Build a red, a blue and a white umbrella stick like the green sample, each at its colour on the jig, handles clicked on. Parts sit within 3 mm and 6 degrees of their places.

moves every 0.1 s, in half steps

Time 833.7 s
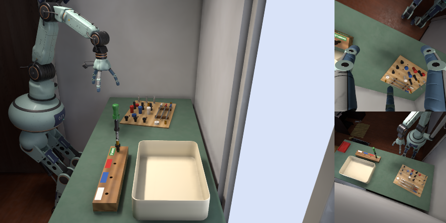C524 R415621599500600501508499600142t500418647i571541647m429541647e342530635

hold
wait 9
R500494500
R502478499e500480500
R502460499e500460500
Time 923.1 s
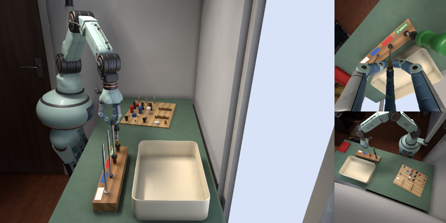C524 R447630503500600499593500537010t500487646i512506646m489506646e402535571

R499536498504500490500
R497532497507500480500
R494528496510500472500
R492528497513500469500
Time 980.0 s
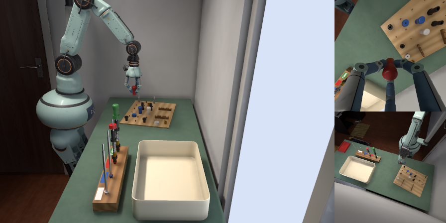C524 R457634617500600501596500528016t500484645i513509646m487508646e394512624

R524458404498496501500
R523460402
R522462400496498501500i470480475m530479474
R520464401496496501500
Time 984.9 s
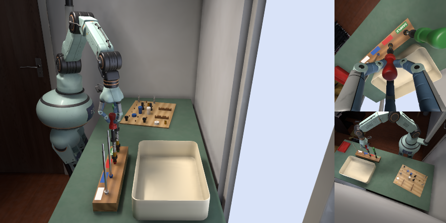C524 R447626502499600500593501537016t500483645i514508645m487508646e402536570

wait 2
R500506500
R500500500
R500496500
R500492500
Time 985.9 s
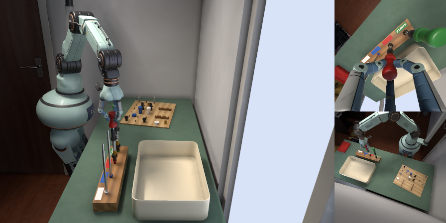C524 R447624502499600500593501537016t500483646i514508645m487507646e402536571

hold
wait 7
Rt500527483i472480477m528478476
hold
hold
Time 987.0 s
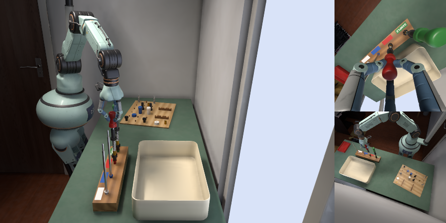C524 R447624502499600500593501537016t500483646i514508645m487507646e402536571

hold
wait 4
R498506501
R498512501
R498508501
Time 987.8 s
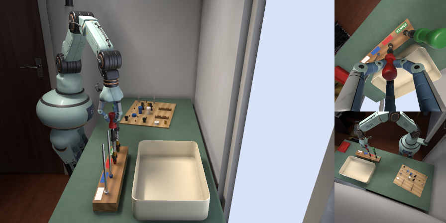C524 R447626502499600500593501537016t500483646i514508645m487507646e402536571

hold
hold
Rt500521488i478484484m523484483
Rt500508497i492494496m508494496
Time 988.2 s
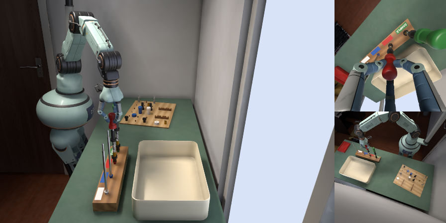C524 R447626502499600500593501537016t500483646i514508646m487507646e402536571

Rt500499500i501500500m499500500
Rt500497500i503502500m497501500
Rt500496500i504502500m496502500
Rt500490500i509505500m490506500
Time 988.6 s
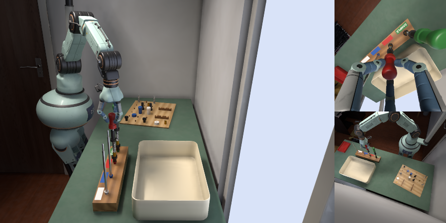C524 R447626502499600500593501537024t500479646i517510646m483509646e402536571

hold
Rt500495500
Rm498502500
hold
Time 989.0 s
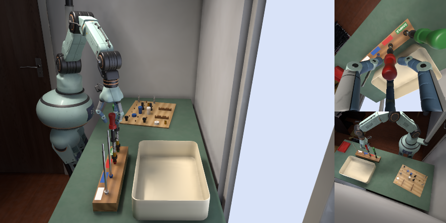C524 R447626502499600500593501537040t500472646i524514646m476514646e402536571

R500498500
R500484500
R500464500
R500440500
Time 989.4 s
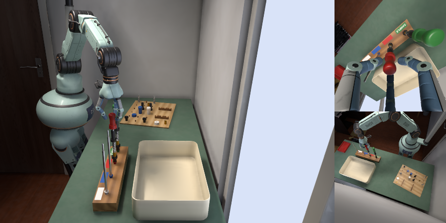C524 R447620502499600500593501537040t500472646i524514646m476514646e401535572

R502424506
R508426536500496500500
R514440568502494499500
R517470590502494499500
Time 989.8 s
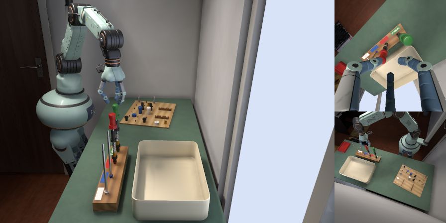C524 R449606512500600500592500539040t500472646i524514646m476514646e399528579

R519500600500494500500
R520516604
R520520604503496501500
R520522604503496501500
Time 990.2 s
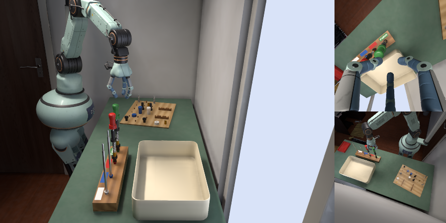C524 R453609532500600500591501542040t500472646i524514646m476514646e397520593

R521522601502496499500
R520524602502496499500
R519526600502496499500
R519532600502496499500
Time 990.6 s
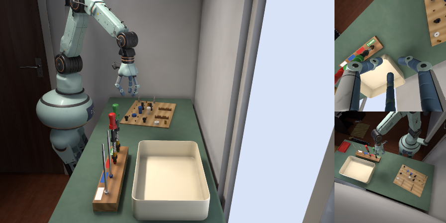C524 R458615557500600500589500545040t500472646i524514646m476514646e395515604

R518536598502496499500
R517544595500496500500
R516550593500496500500
R517556590502496499500
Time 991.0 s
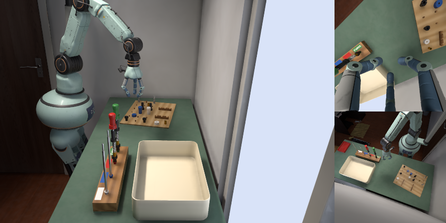C524 R461625579500600499588501548040t500472646i524514646m476514646e396514611

R516562586502496499500
R514566583502496499500
R513568581502496499500
R512570577502496499500
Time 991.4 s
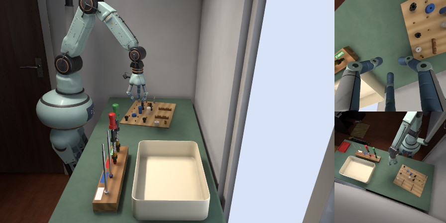C524 R464640597499600499586501550040t500472646i524514646m476514646e403517615

R512572577
R512572577502498499500
R512574577
R511576575502498499500
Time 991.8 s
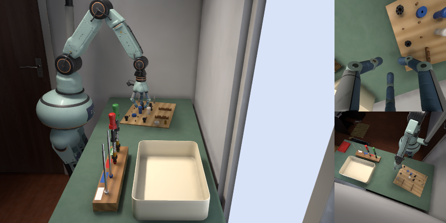C524 R466657614499600500586501551040t500472646i524514646m476514646e414523620

R511574571
R510572567
R508562557
R506546543
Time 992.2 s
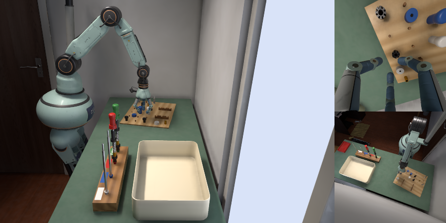C524 R468672628499600500586501552040t500472646i524514646m476514646e426532626

R505532528
R502518514
hold
hold
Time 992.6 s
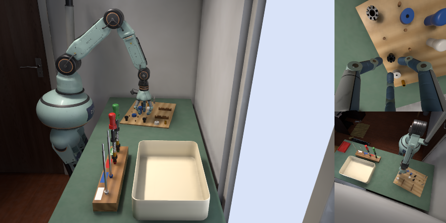C524 R469675631499600500585500552040t500472646i524514646m476514646e429535628

hold
R501512502t500502499i497499499m503498499
R501526504499498498500t500509497i489494496m512493495
R503536501t500503499i496498499m505497498
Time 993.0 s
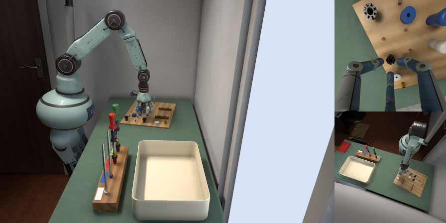C524 R469679631500600500585500553029t500477645i519511644m482511644e430537629

R501540502t500510497i488493495m512493495
R500538500t500496502i505503503m494503503
R500530500
R500518500m490506505
